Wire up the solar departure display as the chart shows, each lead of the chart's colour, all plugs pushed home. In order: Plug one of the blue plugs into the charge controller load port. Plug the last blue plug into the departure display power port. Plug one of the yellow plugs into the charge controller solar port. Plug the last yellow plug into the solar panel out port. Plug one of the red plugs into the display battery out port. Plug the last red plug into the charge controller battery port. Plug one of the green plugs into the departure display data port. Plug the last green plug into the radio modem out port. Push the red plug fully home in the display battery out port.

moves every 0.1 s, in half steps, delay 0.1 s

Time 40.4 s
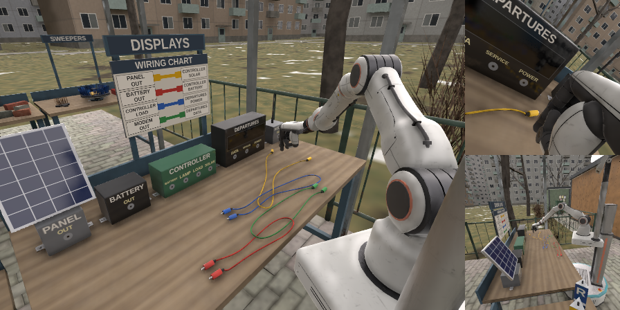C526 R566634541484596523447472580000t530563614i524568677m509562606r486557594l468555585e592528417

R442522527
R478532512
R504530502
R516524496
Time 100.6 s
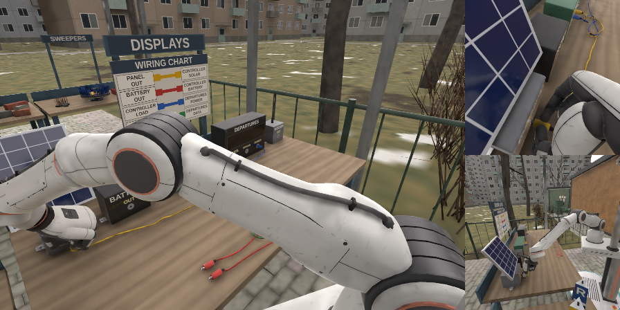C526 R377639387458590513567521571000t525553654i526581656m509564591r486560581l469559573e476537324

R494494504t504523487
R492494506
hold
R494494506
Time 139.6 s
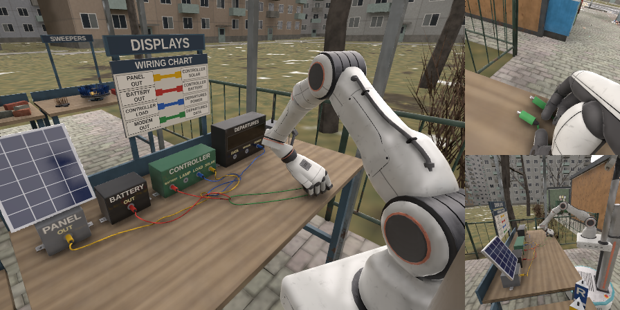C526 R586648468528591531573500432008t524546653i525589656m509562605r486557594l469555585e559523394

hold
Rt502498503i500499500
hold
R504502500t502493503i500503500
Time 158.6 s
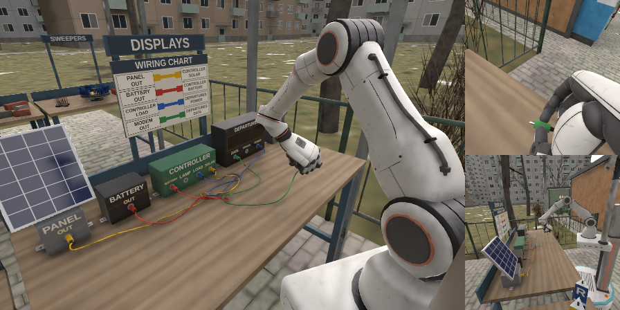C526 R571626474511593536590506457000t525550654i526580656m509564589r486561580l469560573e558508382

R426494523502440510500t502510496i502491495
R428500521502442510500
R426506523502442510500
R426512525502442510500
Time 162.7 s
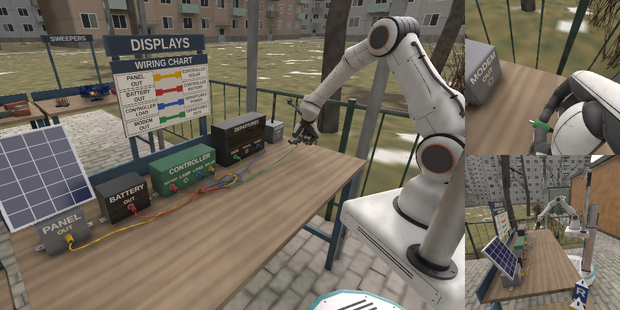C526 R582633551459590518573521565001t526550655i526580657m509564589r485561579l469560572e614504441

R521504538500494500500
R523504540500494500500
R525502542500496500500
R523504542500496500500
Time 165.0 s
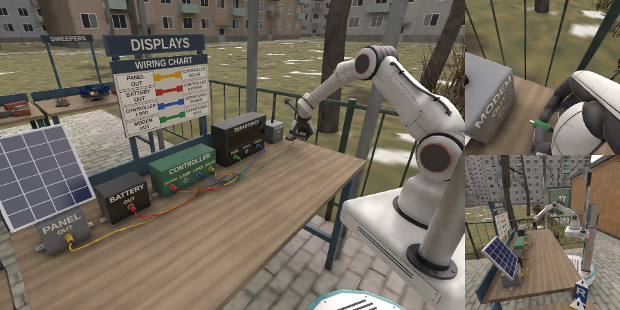C526 R583639578458590513567521572000t526550655i526580657m509564589r485561579l469560572e615523457

R464498525
R465496529500502500500i501495498
R470496527t500506497i501494497
R476498522t500507497i501493497
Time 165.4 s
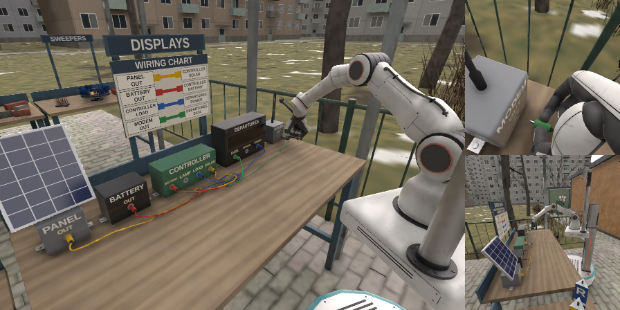C526 R576639583458590513568521571000t526550655i526580657m509564589r485561579l469560572e611529459

R484498514t501508497i502492496
R490496510t501509496i502491495
R496496504t500508497i501492496
Rt500505498i500495498
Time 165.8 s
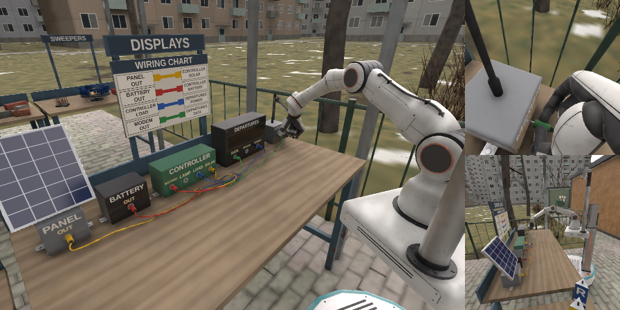C526 R572639586458590513568521570000t526550654i526580657m509564589r485561579l469560572e609535461

Rt500504498
Ri501496498
hold
R500498500t501506498i501494497m500500501r500500501l501499501
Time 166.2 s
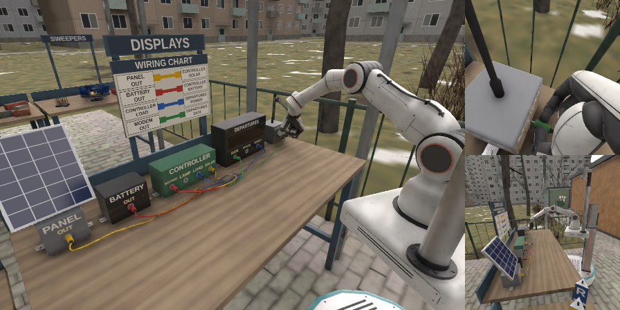C526 R572639587458590513568521570000t525550655i526580657m509564589r485561579l469560572e609535461

Rt501510496i502490495l501499502
R498496502t501512495i502488494l501500501
R496496504t502514493i503486492
R494496504t502517491i503484490m500500499r500500499
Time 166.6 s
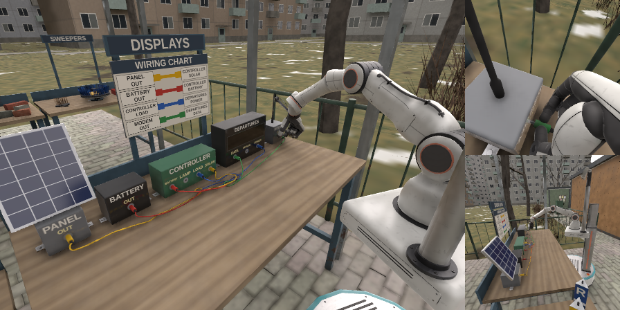C526 R572639587458590513568521570000t525551654i526579657m509564590r485561580l469559573e609535461

R494496504t503519490i504482489l500500499
R492496504t504522488i505479487
R492494506t504524487i505477486
R490494506i505477485
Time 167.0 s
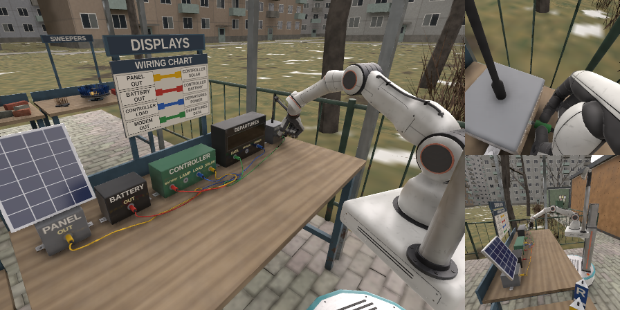C526 R572639588458590513568521570000t524551654i526579657m509564589r486561580l469559572e609536462

R490494506
R488494508t505524487
R486492508
R486492508
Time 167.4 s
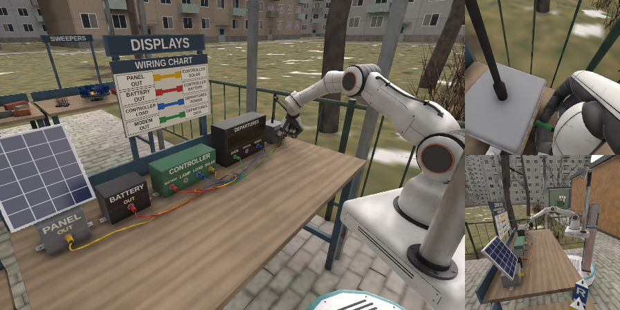C526 R571639588458590513568521570000t523552654i526579657m509564589r486561580l468559572e609538462

R486492508
R486492508
hold
hold
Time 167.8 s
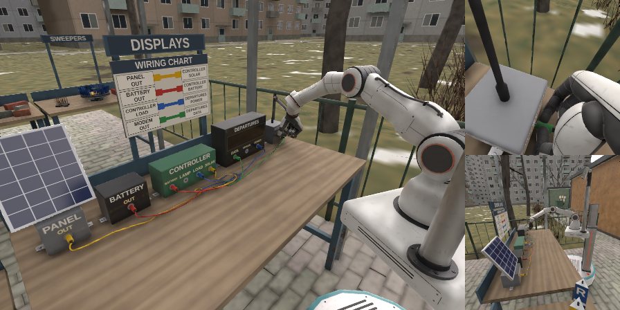C526 R570639589458590513568521570000t522552654i526579657m509564589r486561580l468559572e608539462

hold
hold
R496494500t503515493i503485492
R500496498500500500500t501503499i501497499
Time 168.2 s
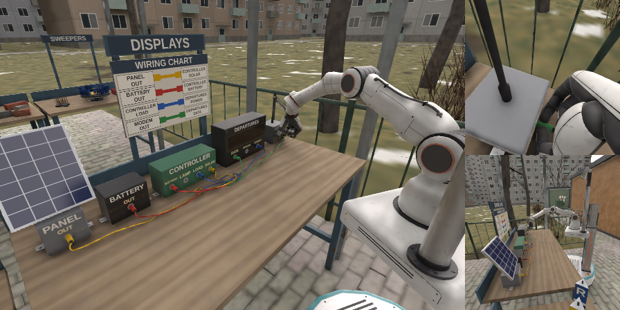C526 R570639589458590513568521570000t522552654i526579657m509564589r486561580l468559572e608539463

R500498498t500499500i500501500
R500496496t500498500
R506486494t500498500i499502500
R516472492t500497500i500502500
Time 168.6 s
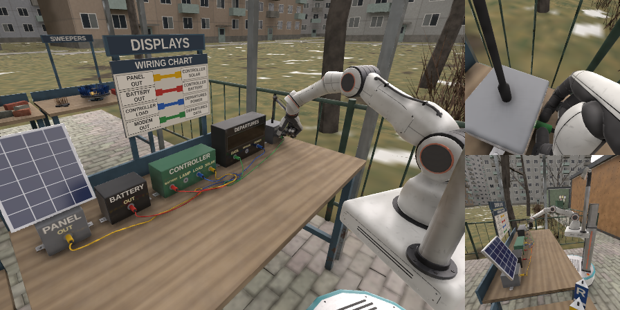C526 R570638589458590513568521570002t522550654i526581657m509564589r486561580l468559572e608538462

R528456485t501494500i499507499m500499505r500499502l501498503
R538444477t501496500m500499508r500499505l500499505
R547438461t502498500m500500508r500498505l501497505
R555438445m499500509r500498509l501498506
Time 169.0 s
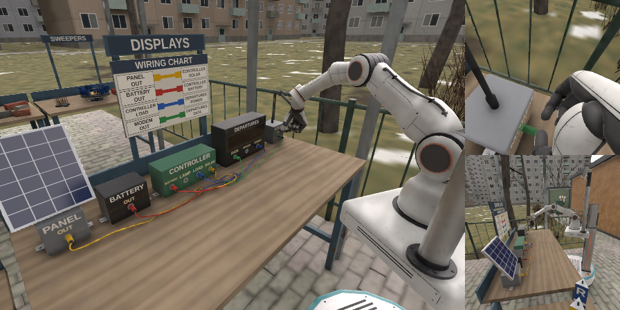C526 R577629585458590514568521570009t523545654i525588656m509563596r486560583l468558576e611529459

R565438431m499499507l500500505
R569440425m500499505r500499507l501501504
R567444423m500500503r500500503l501500502
R567444423r500500502l501499503
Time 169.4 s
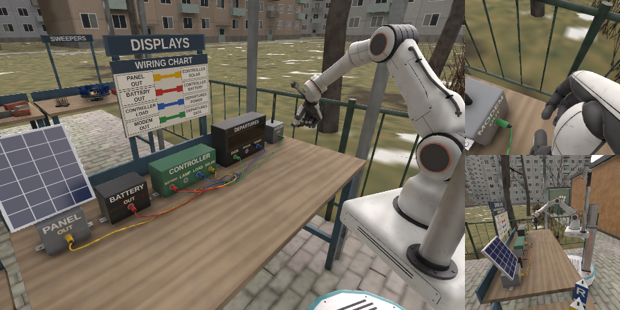C526 R590616570458590514568521570009t524545654i525589656m509561604r486557593l469557582e619509447

R563446429
R557452437
R541466453
R525478470
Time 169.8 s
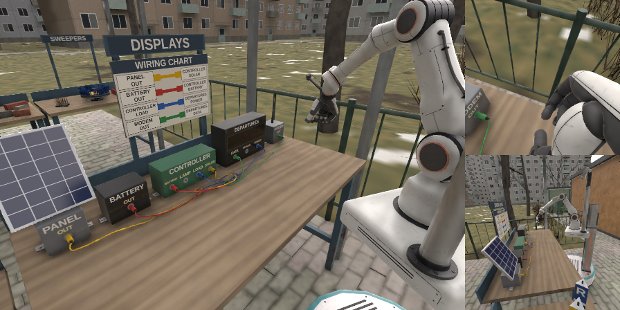C526 R603605556458590514568521570009t524545654i525589656m509562605r486557594l469556585e626495432

R512490484
hold
R502498498
hold
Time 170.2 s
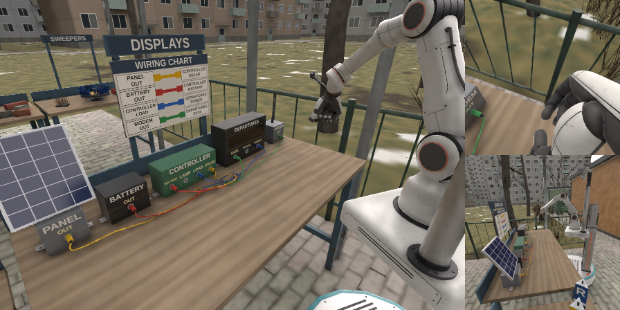C526 R605604553458590513568521570009t524545654i525589656m509562605r486557594l470556585e627492428

R500498496
R486500486
R467502473
R443504455
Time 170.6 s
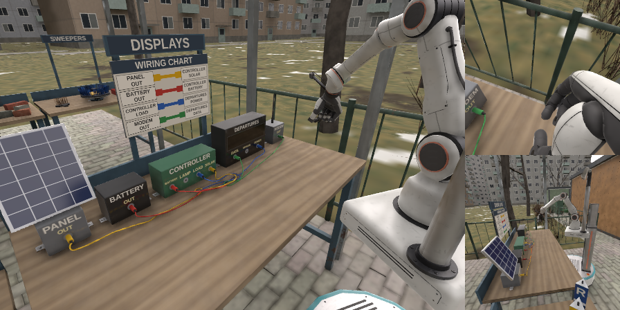C526 R604604552458590513568521570009t524545654i525589656m509562605r486557594l470556585e627492428

R421508437
R409510426
R402512420
R400512420500500502500
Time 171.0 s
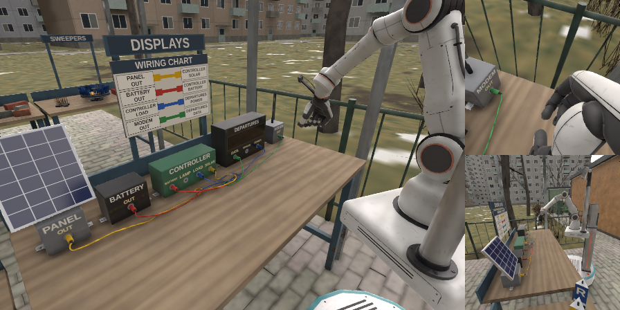C526 R588606540459590514568521570009t524545654i525589656m509562605r486557594l470556585e623489421

R401512422
R400512420
R398512420500500500500
R398512420
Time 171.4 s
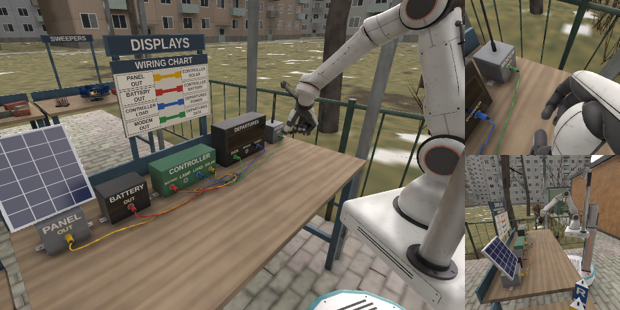C526 R563609521458590515569520570009t524545654i525589656m509562605r486557594l470556585e616487415

R398512420498500502500
R402512420
R402512420498500502500
R400512420
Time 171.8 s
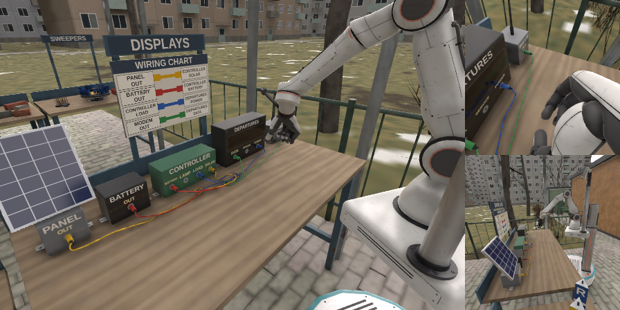C526 R541611504458589516570520569009t524545654i525589656m509562605r486557594l470556585e608488410

R401512424
R401512422500498502500
R401512422
R403512424498500502500
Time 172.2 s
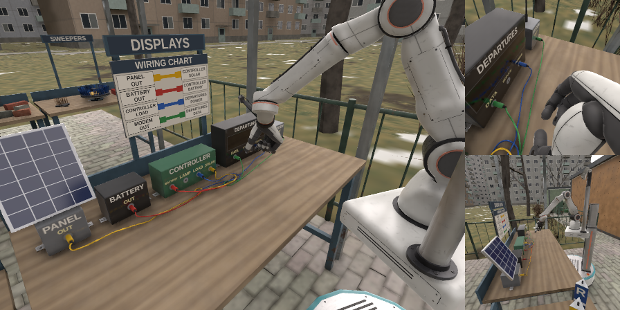C526 R519614487458589517570520569009t524545654i525589656m509562605r486557594l470556585e598491407

R403512424498500502500
R405510426
R415510432
R439508449
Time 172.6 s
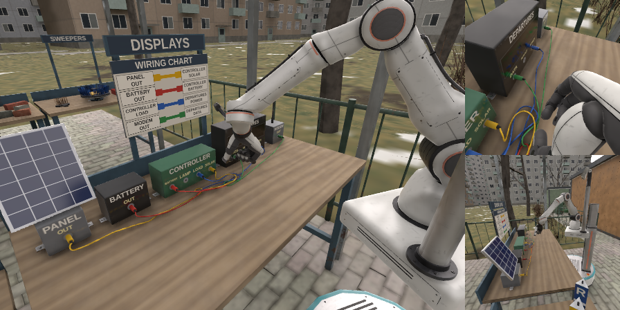C526 R497617471458589517570520568009t524545654i525589656m509562605r486557594l470556585e585497403

R459504467
R482500484
hold
R504498502500500502500
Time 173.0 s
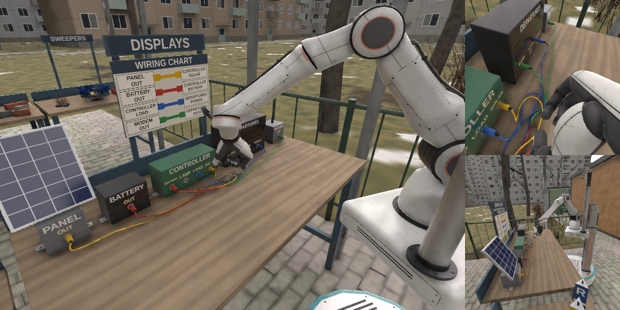C526 R489618464458589517570521568009t524545654i525589656m509562605r486557594l470556585e579501401

hold
R502498500
B500501500
B497505500
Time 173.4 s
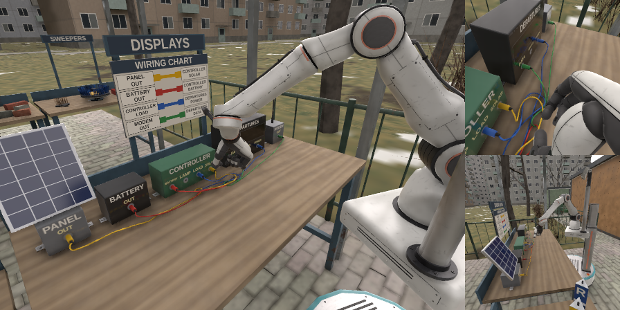C526 R489618465457589517570521568009t524545654i525589656m509562605r486557594l470556585e580501401

B493514500
B488525500
B484535500
B480542500
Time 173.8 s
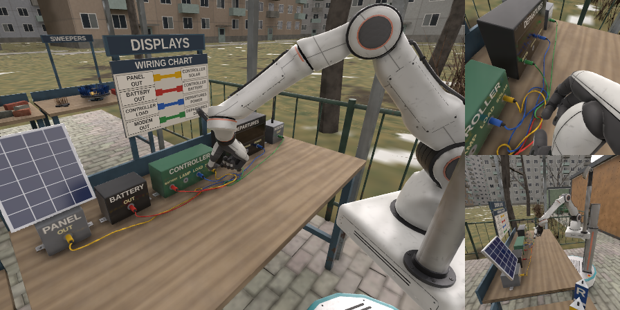C526 R483618459457589516570521568009t524545654i525589656m509562605r486557594l470556585e575501396

B477548500
B474554499
B472558499
B472559500
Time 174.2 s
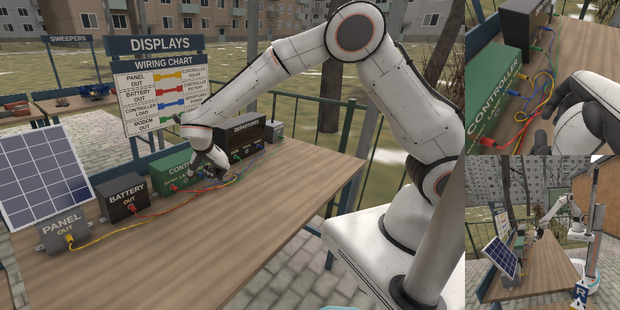C526 R466618442457589517570521568009t524545654i525589656m509562605r486557594l470556585e558501381

B472559500
B473557500
B473555500
B476550500
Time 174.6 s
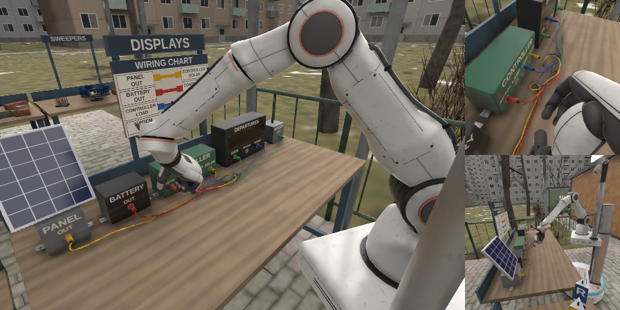C526 R445618423457589517570521568009t524545654i525589656m509562605r486557594l470556585e538501361

B479544500
B483535500
B488525500
B493516500
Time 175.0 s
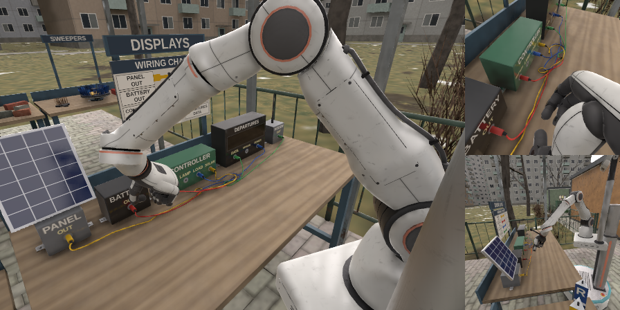C526 R431618409457589517570521568009t524545654i525589656m509562605r486557594l470556585e522501347

hold
hold
hold
hold
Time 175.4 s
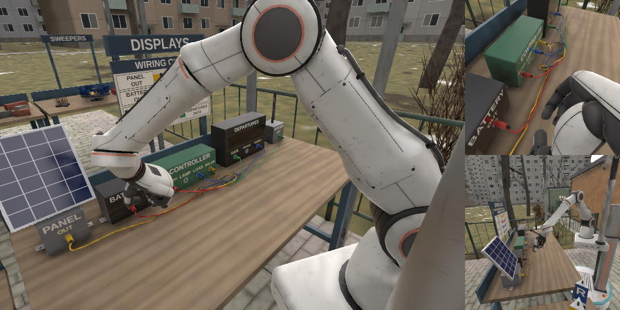C526 R429618408457589517570521568009t524545654i525589656m509562605r486557594l470556585e519501344

hold
hold
hold
hold
R490502512500502500500
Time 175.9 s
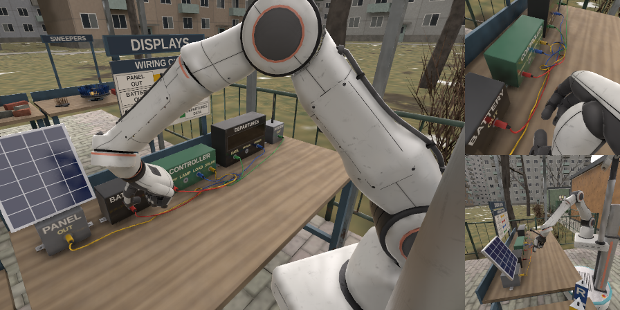C526 R429618408457589517570521568009t524545654i525589656m509562605r486557594l470556585e519501344

R476510524500506500500
R463528539498510498500
R457540547498510498500
R465540539500508500500
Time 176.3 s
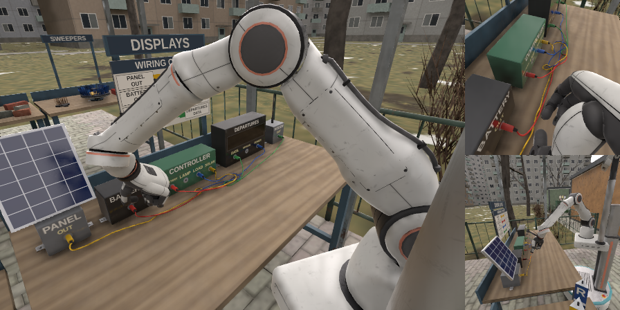C526 R424621413459589518573521565009t524545654i525589656m509562605r486557594l470556585e513507347

R478530524
R490514510502502502500
hold
hold
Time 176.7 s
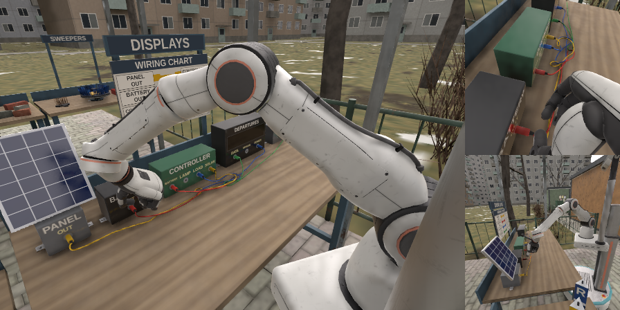C526 R418628419460590519576520562009t524545654i525589656m509562605r486557594l470556585e506517351

hold
hold
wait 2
R504496500
hold
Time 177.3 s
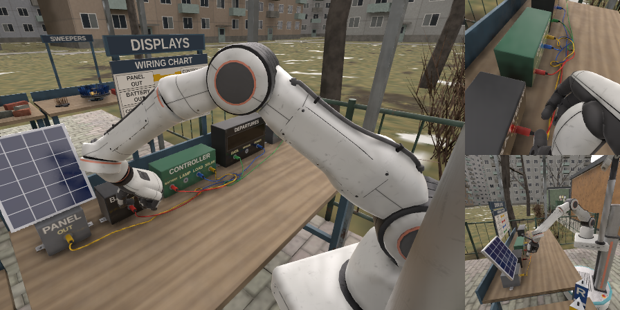C526 R418628419460589520576520562009t524545654i525589656m509562605r486557594l470556585e506517351

hold
hold
R490504508
R478512516
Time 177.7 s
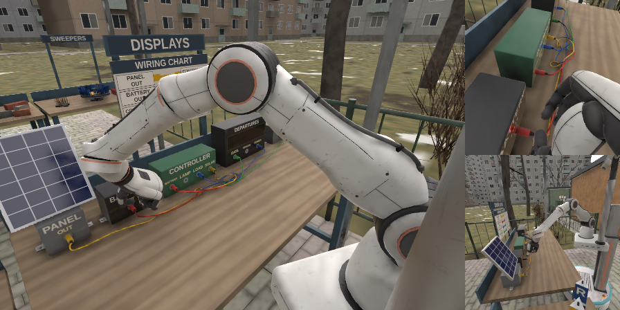C526 R418628419460589520576521562009t524545654i525589656m509562605r486557594l470556585e507516351

R474518520498500500500
R478520516
R484520512
R490516506
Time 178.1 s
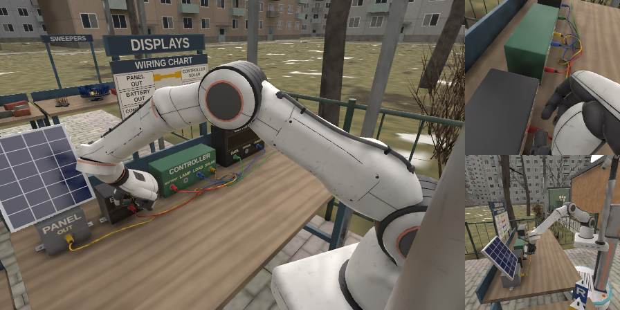C526 R412632423460590519576521562009t524545654i525589656m509562605r486557594l470556585e502524353

R494514506
R494514504
R492514504
R492514504
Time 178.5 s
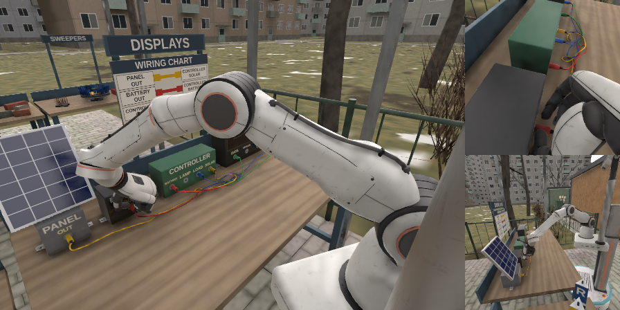C526 R410636425460590519576521562009t524545654i525589656m509562605r486557594l470556585e500528354

R494514504
R494512504
R496508504t503499502
hold
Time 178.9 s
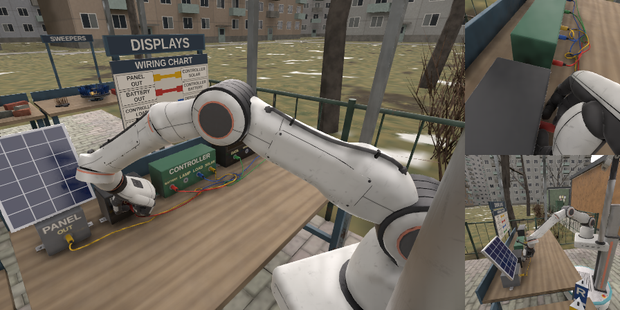C526 R409639425460590519576521562008t522546653i525589656m509562605r486557594l470556585e499532355

hold
Rt505497502
Rt504500502i500497500
Rt503503501i500495500
hold
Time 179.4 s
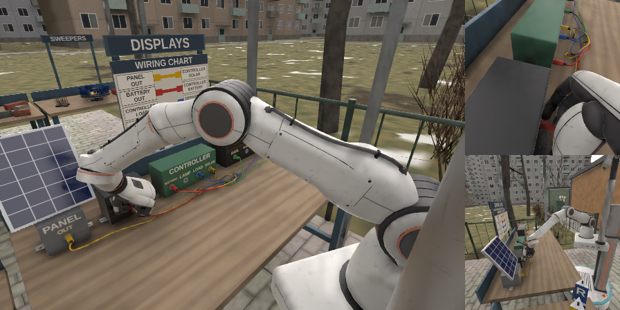C526 R409640425459589519576521562007t522547653i525588657m509562605r486557594l470556585e499532355

R498498504500502500500i501495500
Rt503502501i501495500
Rt503502501i500499500
Rt503503501
Rt503504500
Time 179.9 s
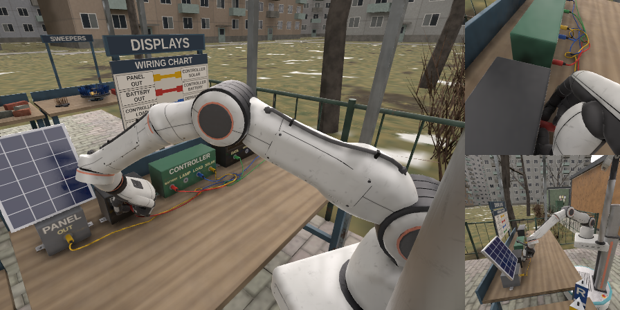C526 R409640425460589519576521561002t521550654i525584657m509562605r486557594l470556585e498532355

hold
Rt503499500
Rt504502499i501496498m500500499r500500499l501500499
Rt504506498i501492497m500500496r500500496l501500496
Rt504509497i502490496m500500495
Rm500500495r500500496l501501496
Rt504509497m500500496r500500496l501501496
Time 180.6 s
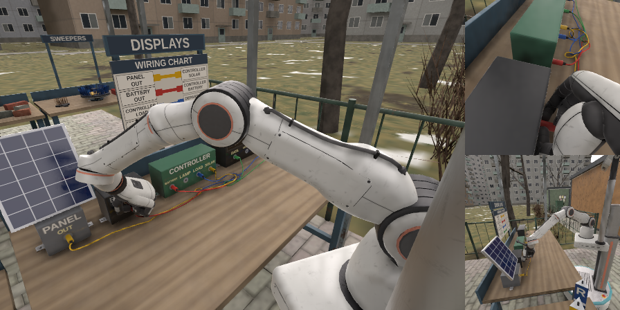C526 R409640425460590519576521561000t522552654i526582656m509562600r486557590l470556581e498532355

Rm500500496r500500496
Ri501491496m500500496r500501496l500501497
Rm500500496r500501496l500501497
R498496506t505516493i503484492m500500496r500501496l500501497
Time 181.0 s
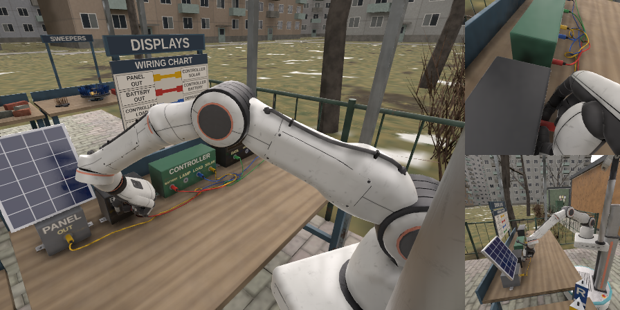C526 R409640425460590519576521561000t522552654i526582656m509562595r486558585l470557576e498532355

R496496506t506523488i505478487m500501497r499501497l500501498
R494494508t506524487i505477486m500501497r499502498l500501498
R492494508m500501498r499502498
R490494510t506523488m500501498
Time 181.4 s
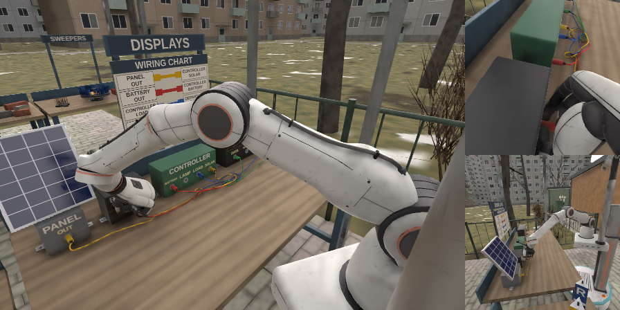C526 R409640425460590519576521561000t522553653i526582656m509563591r486559581l469559574e498533355

R488492512r500502498
R488492514
R486492514
R486492516
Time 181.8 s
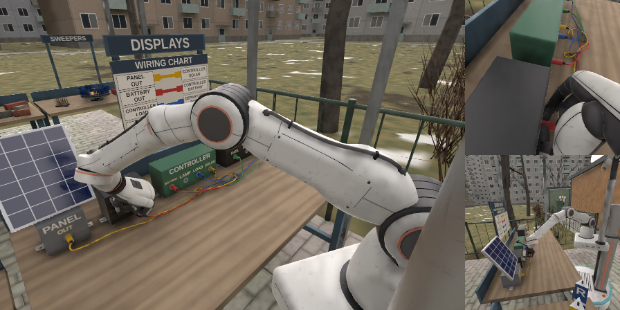C526 R409640425460590519577521560000t522553653i526582656m509564589r486561580l469559573e498534355

hold
hold
R494496506500498502500t504516492i503483491
R500498500500500500500t501505498i501495498
R502500498t500499500i500501500
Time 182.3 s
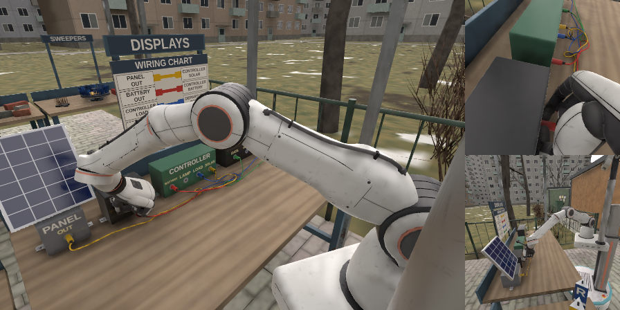C526 R409640425460589520577521560000t521553653i526582656m509564589r486561580l469559573e498533355

R504498498t500499500
R510488496t501498500i500501500
R518474492t501498500i500502500
R526454484t501496500i500504500m500499503r500499502l500499502
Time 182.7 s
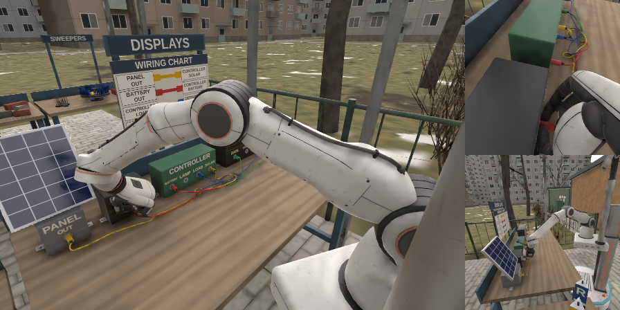C526 R410639425461590520577521560002t522550653i526584656m509564589r486561580l469559573e498532355

R536442475t501495501i499504500m500499508r500496505
R547438459t502496501m500499508r500497509l501498507
R555440445m500500509r500500506l501499505
R563438431m500499507r500500503
